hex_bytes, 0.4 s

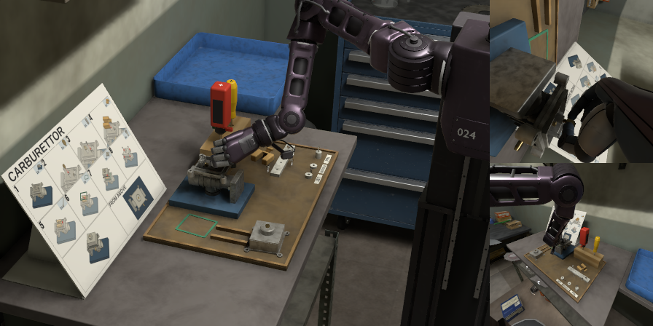R -60 982 1601, -77 48 42, -47 0 -88, 0, tips 15 29 90, 15 46 92, 6 37 57, -8 35 51, -18 34 46. Base. Camera 2002, 1 53 85, 100 -1 0

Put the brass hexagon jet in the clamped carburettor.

813807811800800800F877F97C880E7FF83D810800800800800800800800800800800800800
